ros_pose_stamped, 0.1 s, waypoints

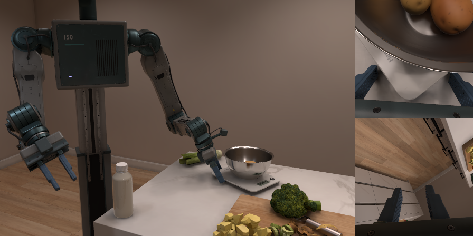R 708 -144 192, 59 43 -68, -27 90 33, 36. L 425 436 19, 17 43 -89, 93 -37 0, 110. Camera 1569 -141 552, -92 32 -23, 33 94 0
right_pose: {position: {x: 0.7076, y: -0.1444, z: 0.1916}, orientation: {x: -0.069, y: 0.915, z: 0.208, w: 0.339}}
right_gripper: {position: 0.0357}
left_pose: {position: {x: 0.4255, y: 0.4363, z: 0.0191}, orientation: {x: -0.804, y: -0.546, z: -0.193, w: 0.133}}
left_gripper: {position: 0.1100}

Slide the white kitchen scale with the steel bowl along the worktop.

right_pose: {position: {x: 0.7076, y: -0.1437, z: 0.1916}, orientation: {x: -0.070, y: 0.915, z: 0.208, w: 0.338}}
left_pose: {position: {x: 0.4334, y: 0.4654, z: 0.0194}, orientation: {x: -0.803, y: -0.543, z: -0.203, w: 0.142}}
